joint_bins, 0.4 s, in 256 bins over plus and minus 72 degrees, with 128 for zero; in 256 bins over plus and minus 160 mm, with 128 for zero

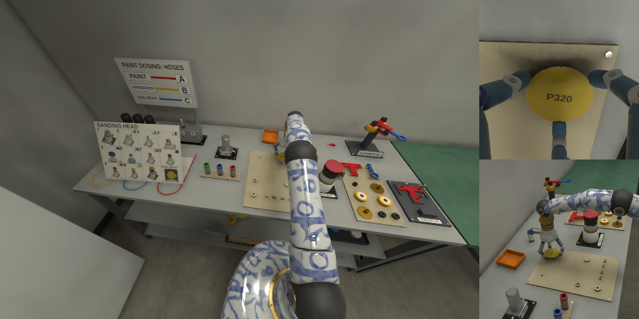R joints -8 64 -19 46 18 72 111, 692 6 896, -1 0 -100, -47 -88 0, 71, tips 0 -43 146, 38 22 146, -39 22 146. Torso joints 538. Base. Head 9 47. Camera 19 163 1562, 67 10 -73, 15 -99 0

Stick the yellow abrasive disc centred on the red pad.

129 118 127 133 127 133 126 102 128 128 128 128 128 128 128 128 128 128 128 128 128 128 128
